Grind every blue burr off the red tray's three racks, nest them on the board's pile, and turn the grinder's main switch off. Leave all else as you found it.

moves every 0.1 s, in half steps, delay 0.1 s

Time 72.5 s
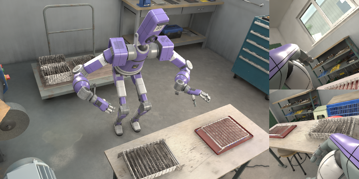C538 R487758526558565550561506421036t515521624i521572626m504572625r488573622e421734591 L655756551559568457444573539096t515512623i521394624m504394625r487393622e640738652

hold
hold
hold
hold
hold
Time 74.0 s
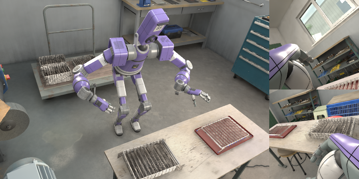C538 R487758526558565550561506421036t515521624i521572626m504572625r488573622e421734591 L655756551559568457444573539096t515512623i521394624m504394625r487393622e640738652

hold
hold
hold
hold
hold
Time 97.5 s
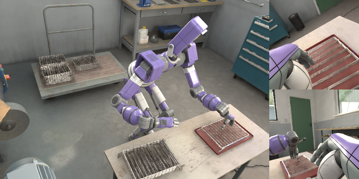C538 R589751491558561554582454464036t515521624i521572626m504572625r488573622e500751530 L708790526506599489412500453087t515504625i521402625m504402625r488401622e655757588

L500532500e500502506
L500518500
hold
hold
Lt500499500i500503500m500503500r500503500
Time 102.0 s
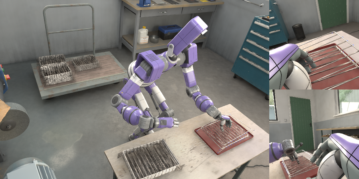C538 R589751491558561554582454464036t515521624i521572626m504572625r488573622e500751530 L707793525532590471415514449054t516487624i521414625m504422624r488418621e650763599

L501506504452506490500i499528496r500506500
L502508506452506490500
L501510504452506492500
R500500500 L501512504457506493500e486506554
L501510502472504495500t502465492i499529495m500502499r499503501e495502535
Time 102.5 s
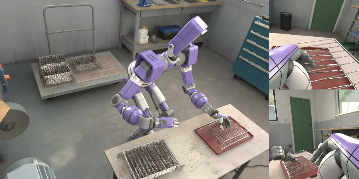C538 R589751491558561554581454464036t515521624i521572626m504572625r488573622e500751530 L707793525536567435413499452053t516487624i521415625m504424624r489422620e646768615

L500502500
L502484499t506463492i500528496
L500462500
L494436502t507463492i500526497m500500501
L481422505e507498502
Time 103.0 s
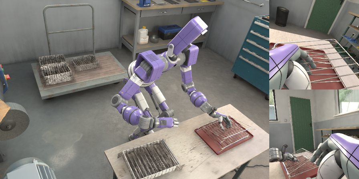C538 R589751491558561554582454464036t515521624i521572626m504572625r488573622e500751530 L707791525536558427412497453052t514488623i521416624m504426623r489421621e646768619

L454424515500500500500e495502505
L429438521504498501500e477508508
L412456526506498500500t503465492m500502499r499504500e461510509
L402468529506498500500e453512511
L398476530506498500500e447512510
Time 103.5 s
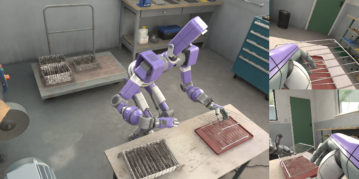C538 R589751491558561554582454464036t515521624i521572626m504572625r488573622e500751530 L694772529536559428412497452052t516487623i521415624m504425624r488422621e642769621

L400476529508498498500e448510508
L408478527506498498500e452508505
L418480525506498500500t502465493m501501500e455506502
L436486517e465504499
L456488512504500499500
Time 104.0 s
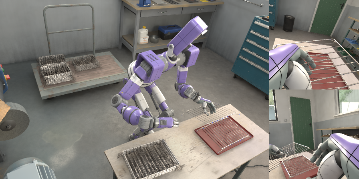C538 R589751491558561554582454464036t515521624i521572626m504572625r488573622e500751530 L670766537538563432413500451052t516487623i521415624m504425624r487422621e630771623

L475496507
hold
L498500499
hold
Lt501465492i499528496r501504499
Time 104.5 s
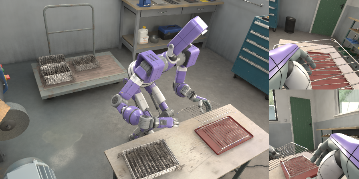C538 R589751491558561554582454464036t515521624i521572626m504572625r488573622e500751530 L664765538538564433413501451052t516487623i521415624m504425624r487423621e626771623

hold
hold
hold
hold
hold
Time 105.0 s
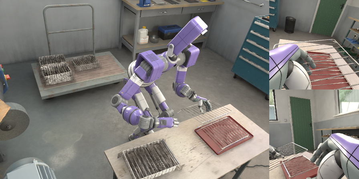C538 R589751491558561554582454464036t515521624i521572626m504572625r488573622e500751530 L664765538538564433413501451052t515487623i520415624m504425624r488423620e626772623

hold
hold
hold
hold
hold
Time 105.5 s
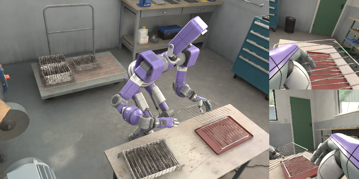C538 R589751491558561554582454464036t515521624i521572626m504572625r488573622e500751530 L664765538538564433413501451052t515487623i520415624m504425624r488423620e626772623

hold
hold
hold
hold
hold
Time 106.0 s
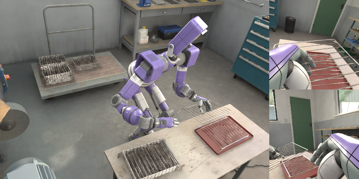C538 R589751491558561554582454464036t515521624i521572626m504572625r488573622e500751530 L664765538538564433413501451052t515487623i520415624m504425624r488423620e626772623

hold
hold
hold
hold
hold
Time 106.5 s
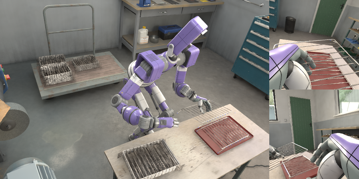C538 R589751491558561554582454464036t515521624i521572626m504572625r488573622e500751530 L664765538538564433413501451052t515487623i520415624m504425624r488423620e626772623

hold
hold
hold
hold
hold
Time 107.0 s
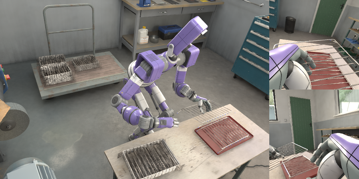C538 R589751491558561554582454464036t515521624i521572626m504572625r488573622e500751530 L664765538538564433413501451052t515487623i520415624m504425624r488423620e626772623

hold
hold
hold
hold
Lt503465493
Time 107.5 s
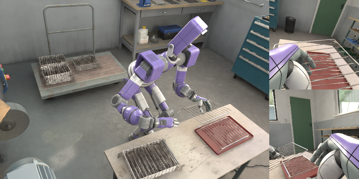C538 R589751491558561554582454464036t515521624i521572626m504572625r488573622e500751530 L664765538538564433413501451052t515487623i520415624m504425624r488423620e626772623

hold
hold
hold
hold
hold
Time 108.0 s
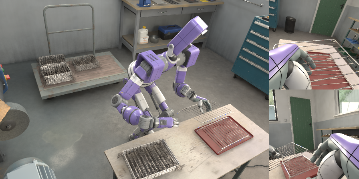C538 R589751491558561554582454464036t515521624i521572626m504572625r488573622e500751530 L664765538538564433413501451052t515487623i520415624m504425624r488423620e626772623

hold
hold
hold
B500499498
B501497493
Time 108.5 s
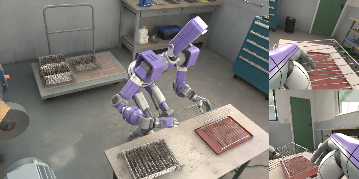C538 R589751491558561554582454464036t515521624i521572626m504572625r488573622e500751530 L664765538538564433413501451052t515487623i520415624m504425624r488423620e626772623

B502495486
B503493479
B504490472
B505488466
B505486461
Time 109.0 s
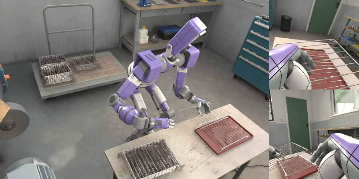C538 R583751488560561551580454461036t515521624i521572626m504572625r488573622e494751531 L659765532535564432411501455052t515487623i520415624m504425624r488423620e625772617

B506484455
B507482450
B508480443
B508479439
B509477434
